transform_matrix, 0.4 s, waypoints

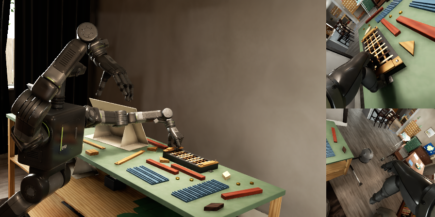R 422 -272 1362, 0 0 -100, 100 0 0, 96, tips 15 -12 123, 21 106 124, 4 106 125, -13 107 122, -28 104 102. L 397 672 901, 0 0 -100, -86 51 0, 10, tips 18 -29 107, 18 -64 108, 6 -45 62, -10 -43 56, -22 -42 50. Base. Camera 953 -1423 1572, -29 94 -19, 95 31 7
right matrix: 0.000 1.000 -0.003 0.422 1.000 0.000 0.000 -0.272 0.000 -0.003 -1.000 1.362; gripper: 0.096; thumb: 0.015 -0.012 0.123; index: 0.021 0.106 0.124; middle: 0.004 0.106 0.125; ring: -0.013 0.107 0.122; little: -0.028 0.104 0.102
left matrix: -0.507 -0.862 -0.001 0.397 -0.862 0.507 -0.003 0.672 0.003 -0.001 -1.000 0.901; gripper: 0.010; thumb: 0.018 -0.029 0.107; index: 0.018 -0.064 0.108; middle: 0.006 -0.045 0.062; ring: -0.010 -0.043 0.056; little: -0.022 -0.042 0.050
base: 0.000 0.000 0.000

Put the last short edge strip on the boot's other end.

left matrix: -0.506 -0.862 -0.003 0.397 -0.862 0.506 -0.012 0.672 0.012 -0.004 -1.000 0.899; gripper: 0.000; thumb: 0.018 -0.036 0.104; index: 0.019 -0.054 0.105; little: -0.021 -0.042 0.050
